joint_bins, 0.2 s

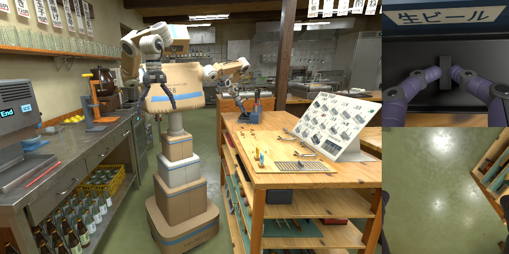R joints 128 6 -143 50 -83 57 28, 488 -283 1140, 0 0 -100, 0 100 0, 126, tips 0 -74 146, 0 74 147. L joints 148 75 77 111 69 -18 -153, 20 657 877, 36 33 -87, 62 -78 -4, 8, tips 0 12 145, 0 -12 146. Torso joints 529. Base. Camera 1225 -528 1296, -84 45 -30, 48 88 -4

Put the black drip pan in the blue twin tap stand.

128 128 127 127 128 129 128 255 128 128 128 128 128 128 128 131 126 129 133 125 123 0 128 128 128 128 128 128 128 128 128 128
